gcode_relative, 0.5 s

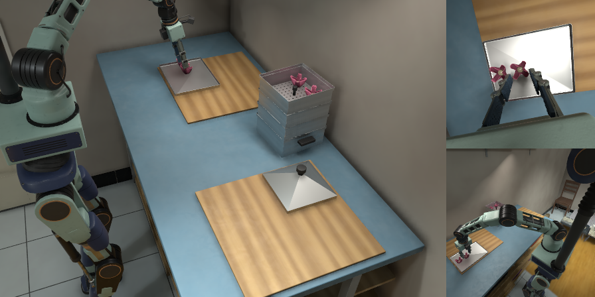R 552 416 928, 21 2 -98, 9 -100 0, 47. Base. Camera 118 -1148 1822, 28 71 -65, 93 -37 0

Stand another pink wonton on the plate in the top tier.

G91 G1 X0.5 Y0.6 Z-14.5 A0.0 B0.0 C-0.3 S46.6
